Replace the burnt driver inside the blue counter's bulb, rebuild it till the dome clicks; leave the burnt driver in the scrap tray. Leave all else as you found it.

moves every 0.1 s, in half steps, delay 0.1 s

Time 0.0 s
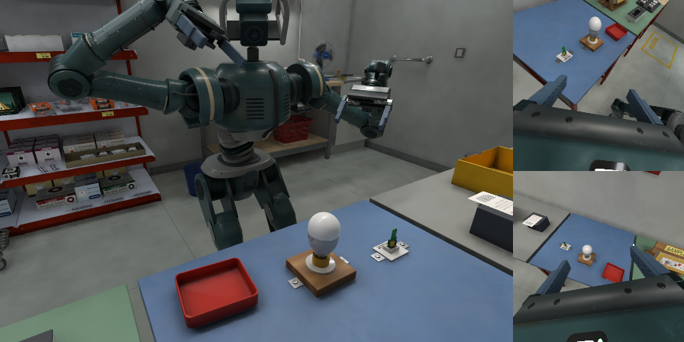C523 R489501405558550436445466424110e394515437 L575551455455559433416497554110e620573539

hold
B500498500
B499495499
B498489497
B496483496
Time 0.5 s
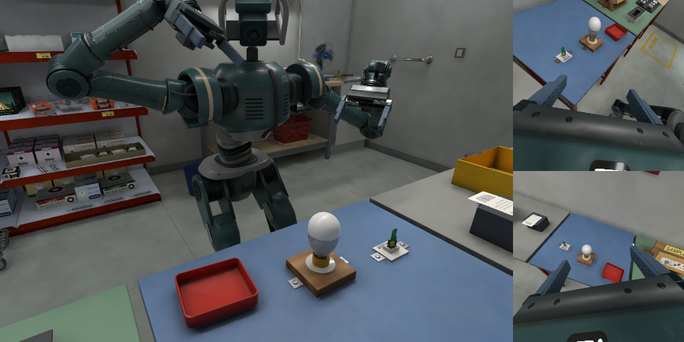C523 R487501404558550436445466424110e393515436 L573551455455559433416497554110e619573538

B495478495
B495474495
B494470494
B493466493
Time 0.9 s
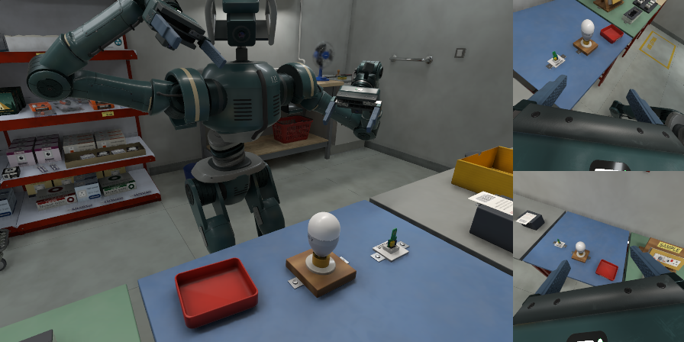C523 R477501401557550435444466425110e384515434 L563551450454559434417497555110e612573533

B492464492
B492463492
B493463492
B493463492
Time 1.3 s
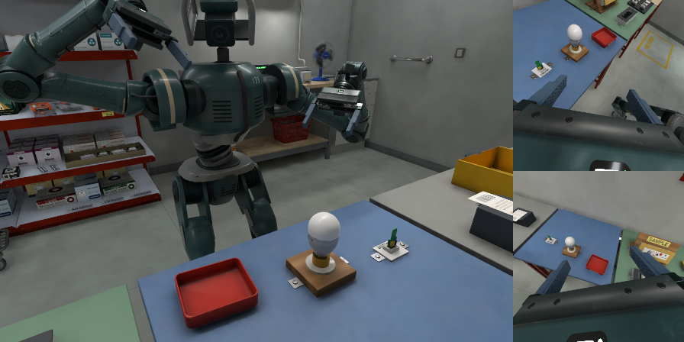C523 R459501395555550434442466426110e368515431 L547551442453559435418497557110e598573525

B493465492
B493467492
B494470493
B494473494
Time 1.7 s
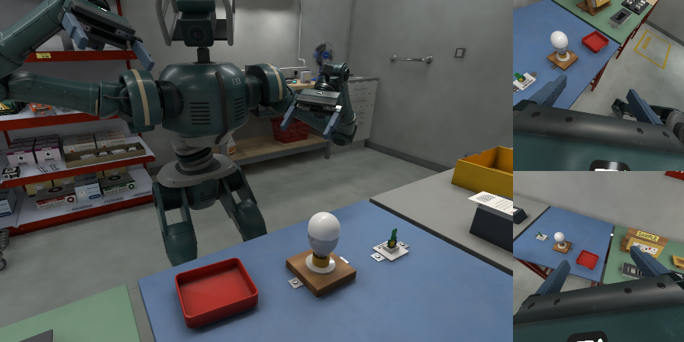C523 R442501390554550432440466427110e352515428 L531551435451559436419497559110e584573516

B495478495
B496483496
B498488498
B499493499
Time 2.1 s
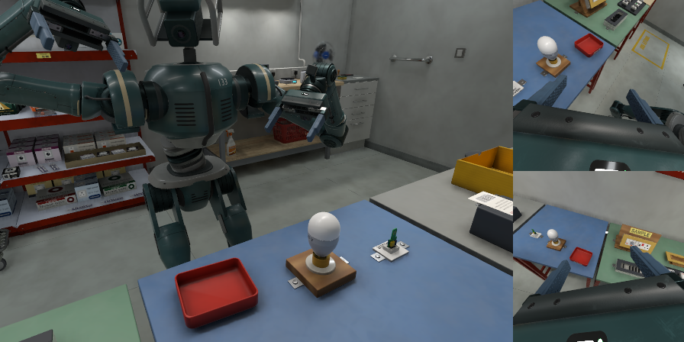C523 R432501388553550432439467428110e341515427 L522551431450559437420497560110e575573511

hold
hold
hold
hold
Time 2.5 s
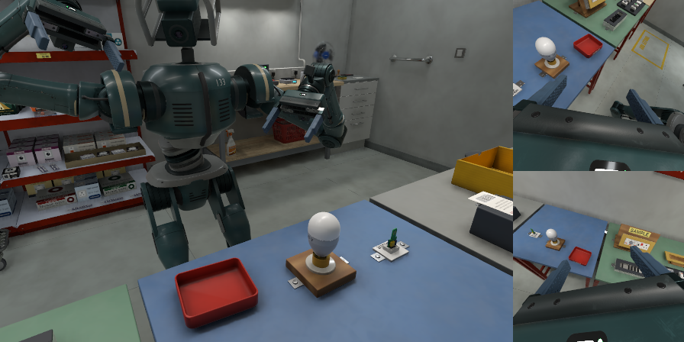C523 R431501387553550432439466428110e339515426 L521551431450559437420497560110e573573510

hold
hold
R498502496501500498500
R495504489503502495500
R491506482506504492500
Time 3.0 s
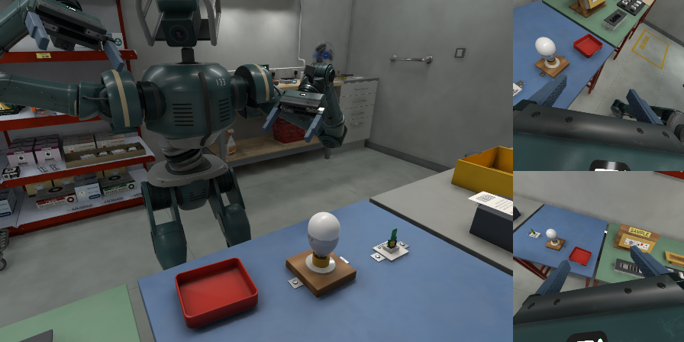C523 R431501387553550432439467428110e339516426 L521551431450559437420497560110e573573510

R486510474508506491500e496522495
R485514468511508488500e498528492
R484518463512508486500e502534487
R486526457516508484500e503544481
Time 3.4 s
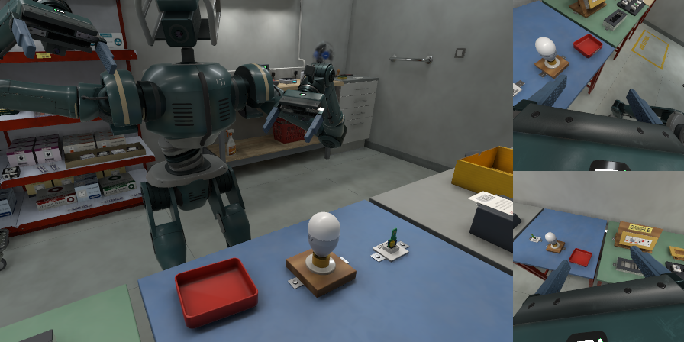C523 R429503382554550432434475429110e339521424 L521551431450559437420497560110e573573510

R491530453517508485500
R498538450518508483500
R508546450520508485500e519550469
R516552451522506486500e523550462 Le499498502
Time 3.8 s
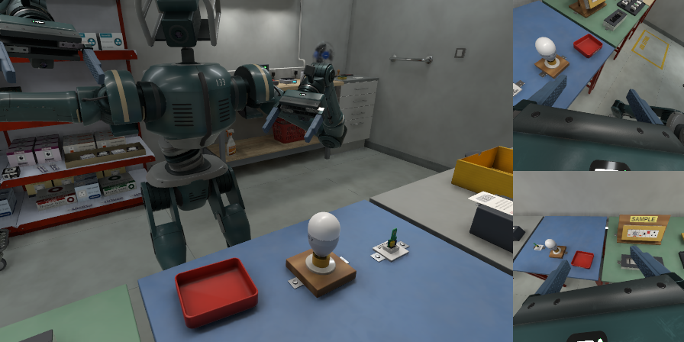C523 R427510372556552436428492431110e340531419 L521551431450559437420497560110e573573510

R529554454521504490500e530548455
R542556459520500492500e537546453
R555560462519498493500e544538453
R566560470518496498500e552534448
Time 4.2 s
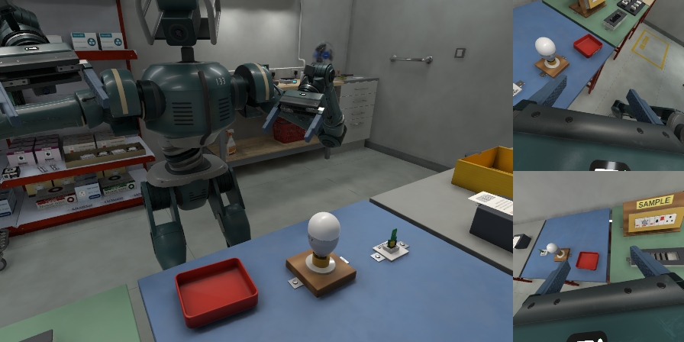C523 R432521362559557443426509433110e347541410 L521551431450559437420497560110e573573511

R575558478516496501500e556524449
R582556486514494505500e560514451
R585552492510494507500e563510453
R586548498506492509500e560502458
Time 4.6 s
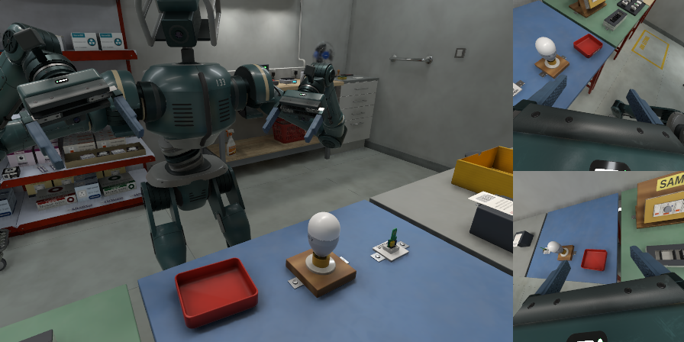C523 R448534356561564452428517432110e359547399 L521551431450559437420497560110e573573510

R583544506504492512500e560496461
R576538508501492513500e562490465
R571534509498494513500e556486470
R563530511497494515500e551482474
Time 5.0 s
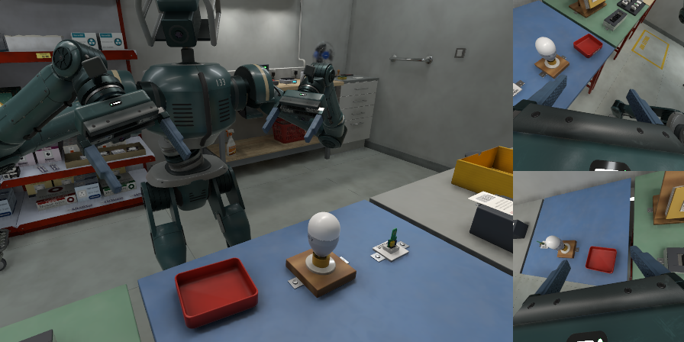C523 R465543357558570458431514429110e372546391 L521551431450559437420497560110e573573510

R555524511495494514500e543482479
R545520509495496511500e537484484
R536516507494498508500e529484489
R527512506494498508500e523488491
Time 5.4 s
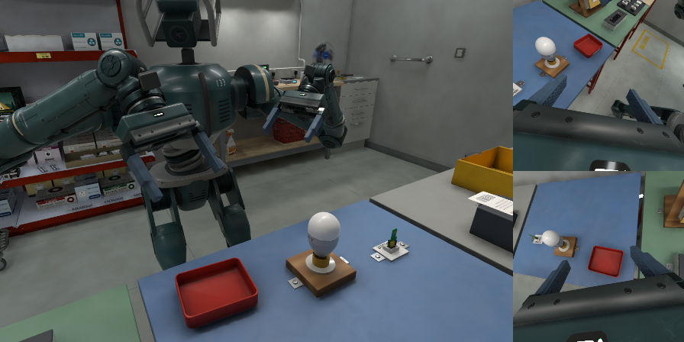C523 R477549359552574458433505426110e382542386 L521551431450559437420497560110e573573510

R518508505e521490495
R511504502498498503500
hold
hold
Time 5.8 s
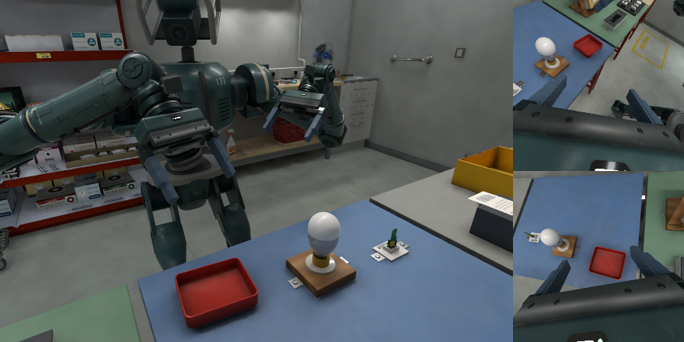C523 R481551360549575456433500425110e386540385 L521551431450559437420497560110e573573511

hold
L506506473501490498492
L514514447504478498500
L519522421507470497500
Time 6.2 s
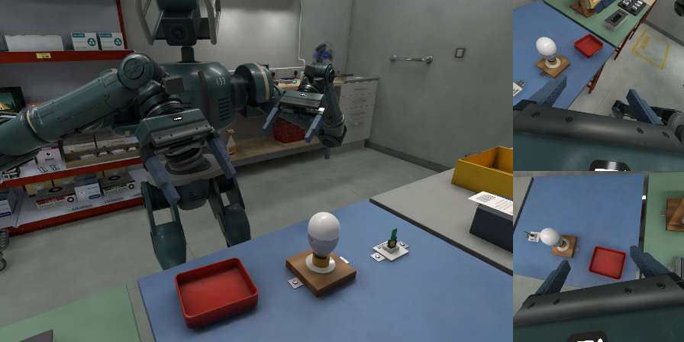C523 R482551360549575456434500425110e386540385 L521551429452560436418497558108e573573510

L522524411507464497492
L523526405507462497500
L525526406505462496492e479500428
L526526404506460494500e476502428
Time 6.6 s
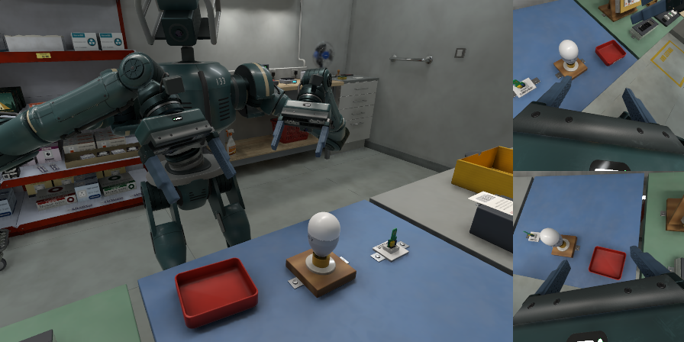C523 R482551360549575456434500425110e386540385 L526556411470564429407496536094e571572498

L526526404508460496500
L525524406507460497500
L524526410505462496500
L522522425505468496500
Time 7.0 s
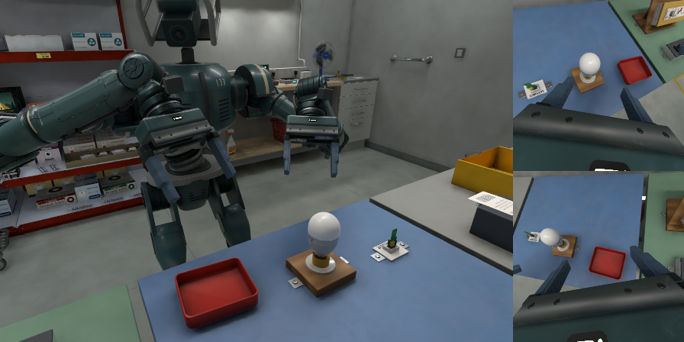C523 R482551360549575456434500425110e387541385 L531562391492569428400498509086e565570482

L516516444504476498500
L510508468501486498500
hold
hold
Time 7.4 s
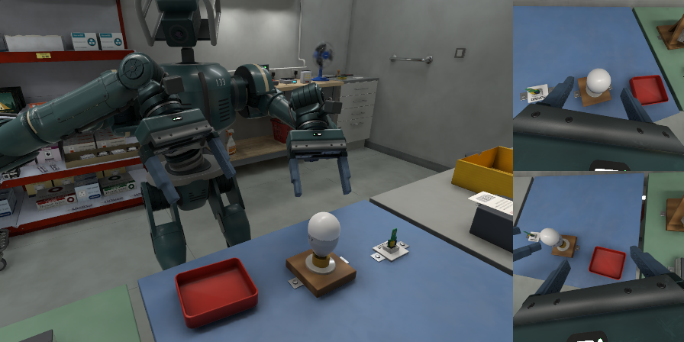C523 R482551360549575456434500425110e387541385 L535566379506571430400500491086e560568473

hold
L497522486500500500486
L497542472
L496548466
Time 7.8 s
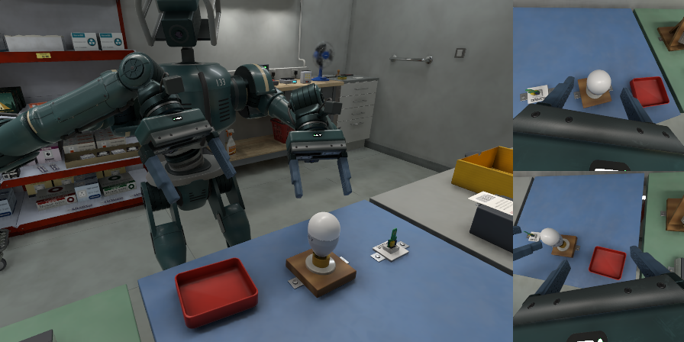C523 R482551360549575456434500425110e387541385 L535567378507570429400500491081e559569473

L499540470
L499534473
L501528477
L500514486
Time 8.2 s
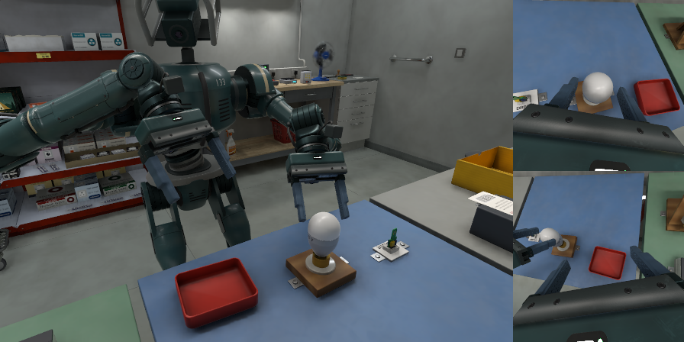C523 R482551360549575456434500425110e387541385 L534576371507571430400500491072e556571471

L499504494
L500498500500500500500
L500498500500500500460
L500500500500500500460
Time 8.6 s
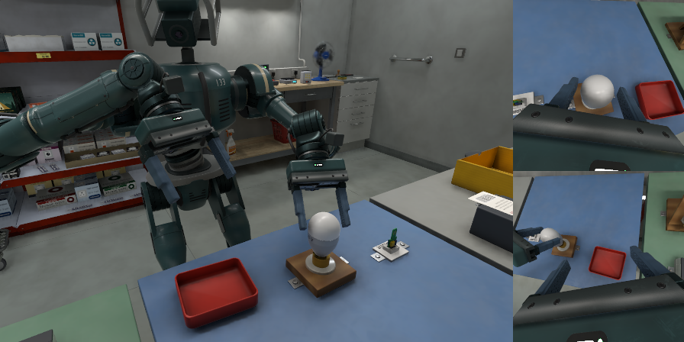C523 R482551360549575456434500425110e387541385 L534578369507571430400500491072e556572471

L500500500500500500460
L500500500500500500460
L500500500500500500490
L500500500500500500490
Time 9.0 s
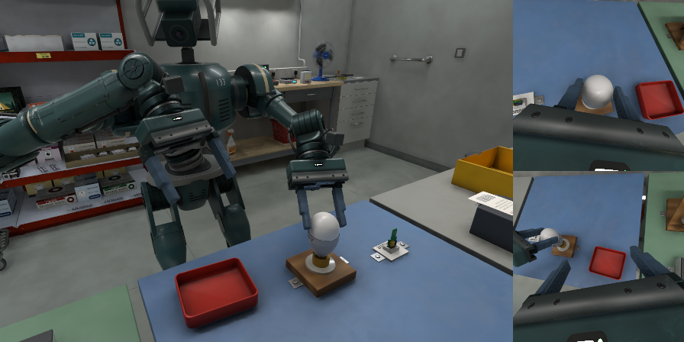C523 R482551360549575456434500425110e387541385 L534578369507571429400500491055e556572471

L500500500500500500490
L500500500500500500490
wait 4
L500490500
L500478500
L500468500
L499454502
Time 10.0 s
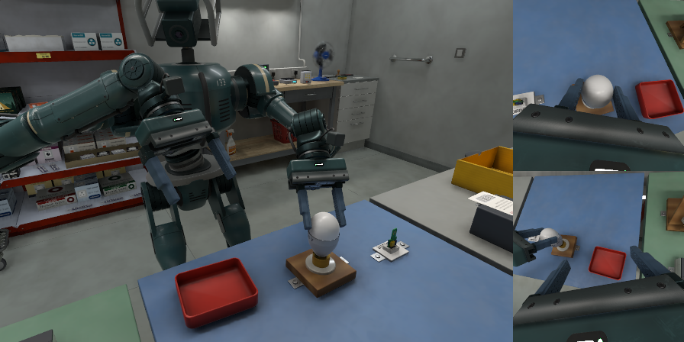C523 R482551359549575456434500425110e387541385 L534577369506571430400500491054e556571470

L502458508
R504504501502500501460 L511452512
R524510504503502502460 L530472542
R551518510503504502460 L547500570e537520556
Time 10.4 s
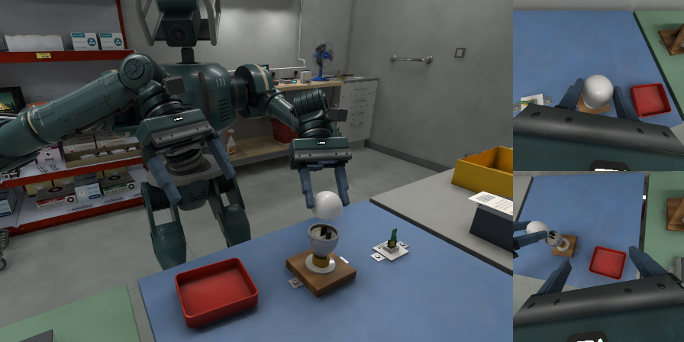C523 R482551360549576457434500425101e387541385 L536566371507570429400500491054e557567469

R578526514504508505461 L556524581
R592532514506508506500 L556536579
R598534516506508506500 L548554571
R600536517504508505500 L540572559
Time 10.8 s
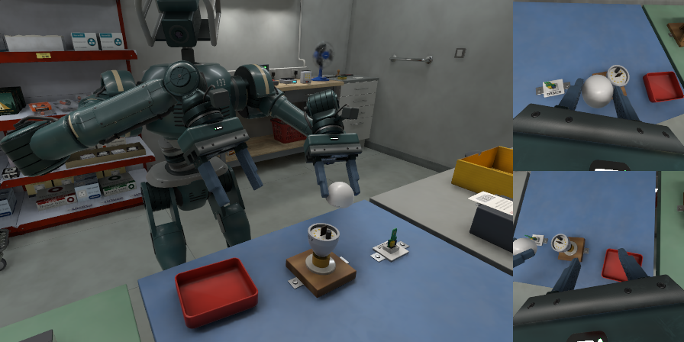C523 R499557363544579458430501428065e403541382 L547571388507570429400500491054e565572484

R600534517504508505500 L528588541
R600534517506508506500 L518592527
R597534517507508504500 L509580516
R594534518505508503500 L508560510
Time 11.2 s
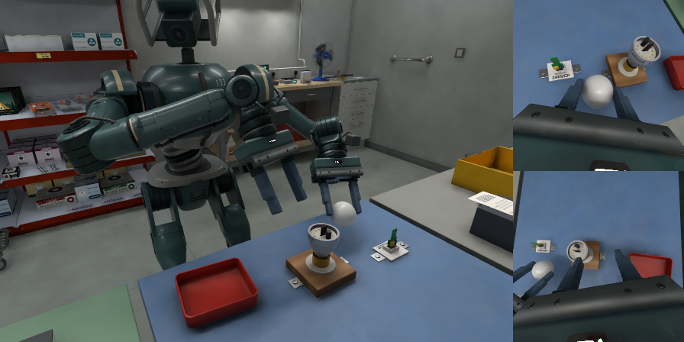C523 R520565366538583458426500433058e425541385 L552589396506571429400500491054e568579500

R580528513503506502500 L504534505
R561520510503504502500
R531512504502502501500
R511504502
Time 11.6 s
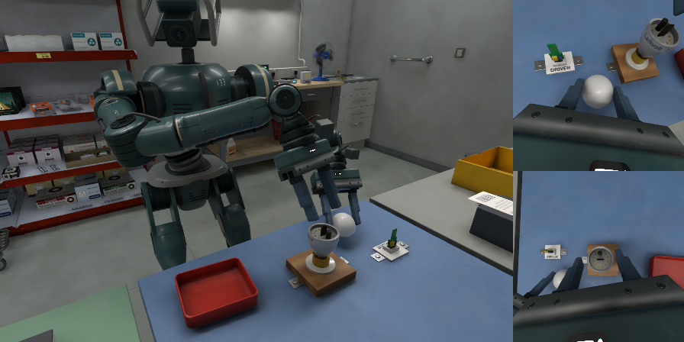C523 R535570369534585460423500436058e443541392 L553595397507571429400500491054e567581504

hold
L500500500
R499500497500500500492 L500504500
R503508488 L502518501
R508518477500500500492 L502530501
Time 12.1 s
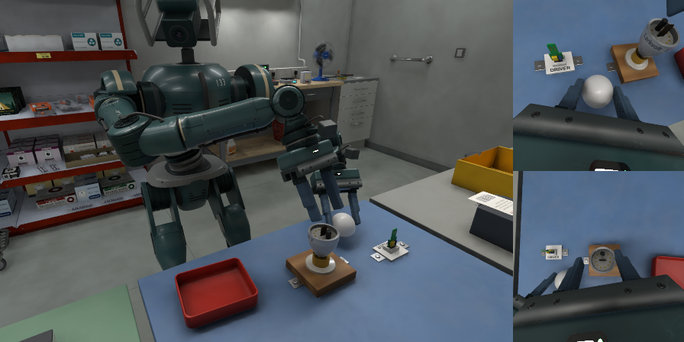C523 R536570369534585459423500436051e444541392 L553595397506571429400500491054e567582504

R508522477 L500530500
R506520485500500500492 L500524500500500500522
R503518492 L500512500
R502516497500500500492
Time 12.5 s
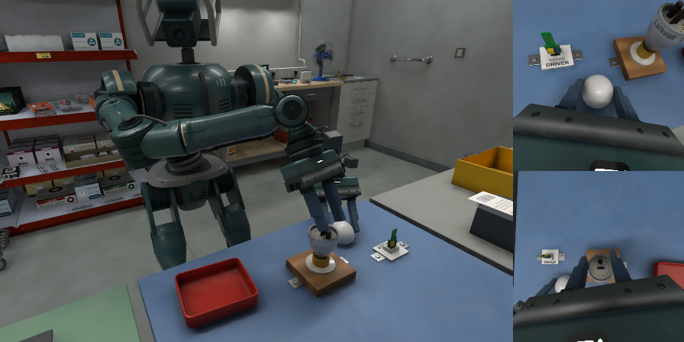C523 R537574365534585459423500436035e446542393 L553601397506571429400500491057e566583506

R502516501
R500514500500500500492
R500510500
hold
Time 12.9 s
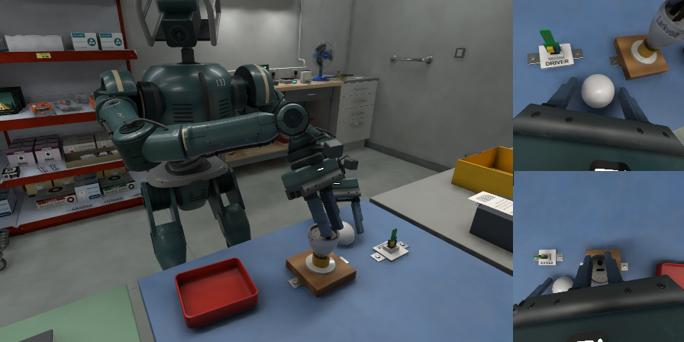C523 R537578365534585459423500436019e446544393 L553602397506571429400500491076e566584506

hold
R500500500500500500492
hold
R500500500500500500496
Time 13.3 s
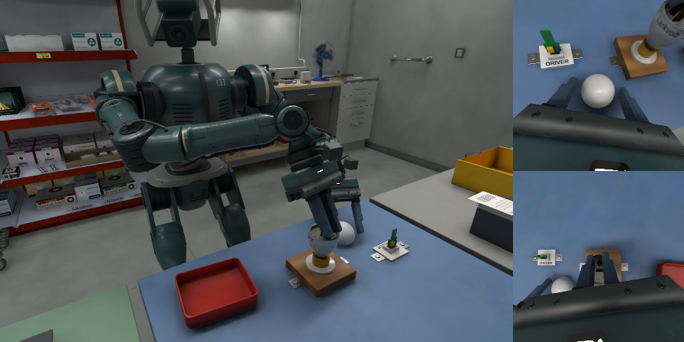C523 R537578364534585459423500436011e446544393 L553602397506571429400500491076e566584506

hold
R500500500500500500497
hold
R500500500500500500497
R500500500500500500497
R500500500500500500497
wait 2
R500486500
R500472500
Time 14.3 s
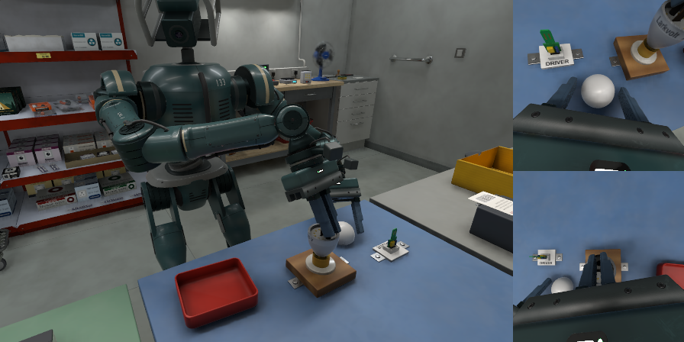C523 R537578364534585459423500436009e446544393 L553602397506571429400500491076e566584506

R500464500
R497462498 L499496502
R487452487498496499500 L493476510
R472444469498492496500 L487452520500498500492
